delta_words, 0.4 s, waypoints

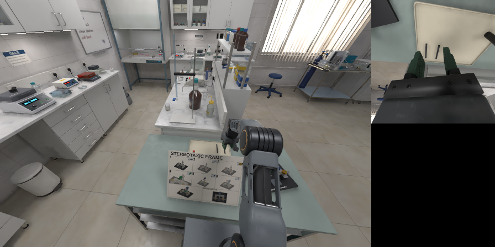R 286 650 552, 1 100 1, -98 1 -18, 43. Base. Camera 830, 0 63 77, 100 0 0

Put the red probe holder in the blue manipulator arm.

R left 160 down 32 away 18 tipaway 0 close 5 B500500500
